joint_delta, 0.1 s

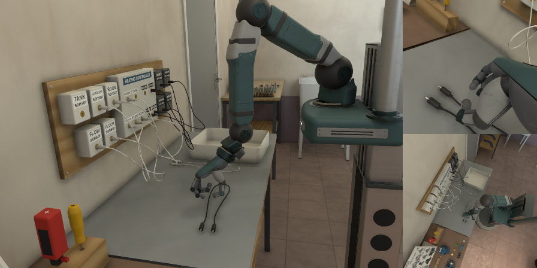R joints -31 49 130 -36 25, 429 258 79, -8 24 -97, 98 20 -3, 12, tips 17 28 107, 17 66 108, 6 44 74. Torso joints 757. Base. Camera 173 1135 566, 28 -92 -28, -96 -28 -5

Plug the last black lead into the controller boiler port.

R500520490476496501t500500500i500500500m500500500 B500500500
